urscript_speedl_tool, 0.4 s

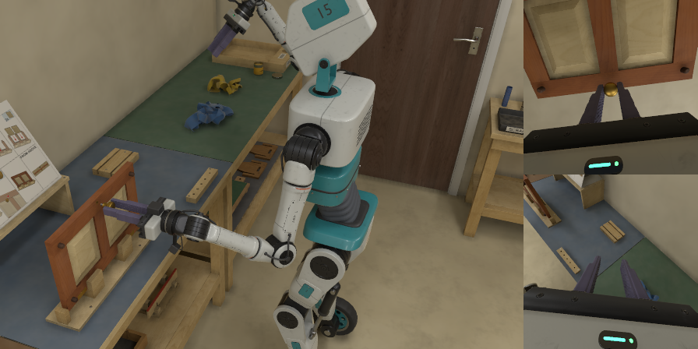R -167 754 1953, -62 74 -25, -38 -1 92, 44. L -397 916 1175, -95 0 32, -32 1 -95, 29. Base. Camera 1194, 1 56 83, 100 -2 0

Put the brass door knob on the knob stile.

speedl(in_tool([0.000, 0.000, 0.000, 0.00, 0.00, 0.00]), a=5) # right
rq_move(168) # right
speedl(in_tool([-0.003, 0.001, 0.008, 0.00, 0.00, 0.00]), a=5) # left
rq_move(254) # left
set_base([0.000, 0.000, 0.000])
